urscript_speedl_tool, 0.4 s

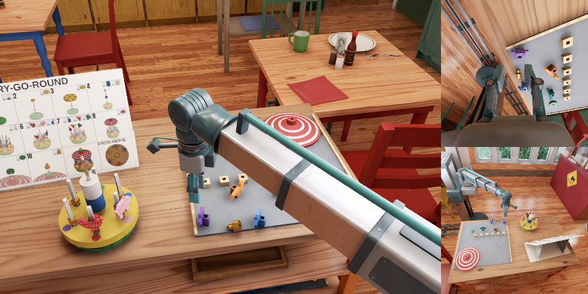R -63 653 643, 0 100 0, 18 0 98, 37. Base. Camera 1649, -1 63 78, 100 1 0

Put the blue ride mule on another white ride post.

speedl(in_tool([-0.140, 0.014, 0.045, 0.00, -0.02, -1.30]), a=5)
rq_move(157)
set_base([0.000, 0.000, 0.000])
